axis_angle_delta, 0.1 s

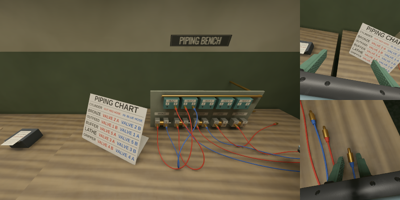R 418 -790 880, -5 -49 -87, -99 12 0, 30. L 360 516 1251, 83 -9 -55, -11 -99 0, 110. Base. Camera 169 0 1405, 87 0 -49, 0 -100 0

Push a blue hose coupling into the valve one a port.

right position: 0.0 0.0 -1.2
left position: 0.0 0.0 0.0
